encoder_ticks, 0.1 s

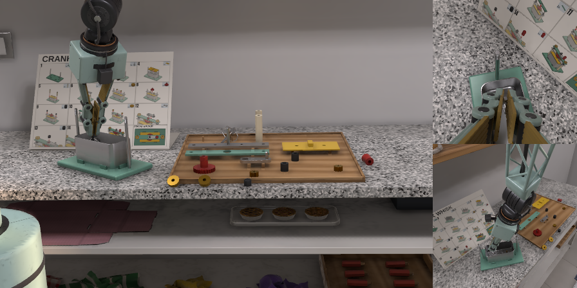R joints 68 16 140 63 25 -121, 343 -431 111, 42 -4 -91, -8 -100 0, 5. Torso joints 49. Base. Camera -1131 209 492, 79 -55 -27, -58 -81 -3
2819,2229,3643,2762,2332,667,5,49,0,0,2048

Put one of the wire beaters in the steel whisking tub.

2817,2228,3642,2753,2329,678,0,49,0,0,2048
